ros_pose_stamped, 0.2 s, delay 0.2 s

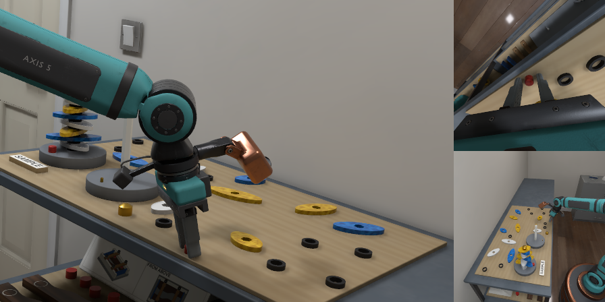R 579 -242 23, 25 -4 -97, 18 98 0, 30. Base. Camera 61 -1079 417, 55 80 -23, 84 -54 11
pose: {position: {x: 0.5786, y: -0.2423, z: 0.0232}, orientation: {x: 0.088, y: 0.988, z: -0.011, w: 0.128}}
gripper: {position: 0.0299}
base: {forward: 0.0000, left: 0.0000, turn_left: 0.000}

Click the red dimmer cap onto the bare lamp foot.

pose: {position: {x: 0.5793, y: -0.2429, z: 0.0229}, orientation: {x: 0.088, y: 0.988, z: -0.010, w: 0.128}}
gripper: {position: 0.0079}
